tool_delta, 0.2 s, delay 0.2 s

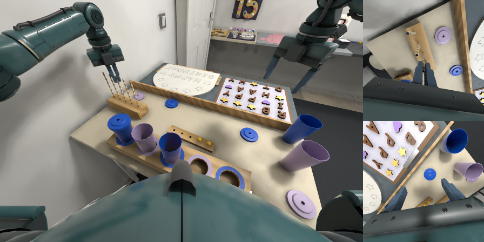R 329 212 363, 0 100 1, 50 0 -87, 88. L -282 270 489, 1 100 0, 86 -1 51, 6. Base. Head 0 48. Camera 1296, 0 74 67, 100 0 0

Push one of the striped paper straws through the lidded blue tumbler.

R500500500 L478497435500500500502 B500500500 E501500
